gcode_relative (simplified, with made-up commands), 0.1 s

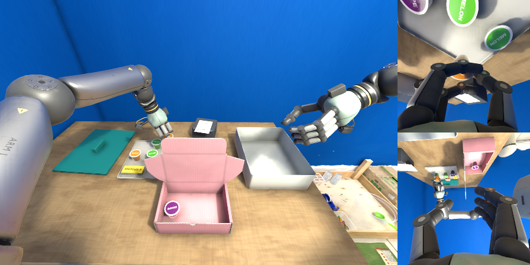R 549 -183 306, -13 81 -57, -99 -17 -1, 42, tips 0 -31 145, 23 29 147, 0 29 147, -23 29 147. L 711 259 100, 9 -28 -96, 79 60 -11, 42, tips 0 25 144, 23 18 116, 0 -35 148, -23 19 115. Base. Camera 143 13 556, 80 13 -59, 17 -99 0

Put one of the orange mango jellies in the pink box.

T1 G91 G1 X-0.1 Y0.4 Z0.1 A0.0 B0.0 C0.0 S42.2
T2 G91 G1 X-21.3 Y6.1 Z7.5 A0.0 B0.0 C0.0 S26.7
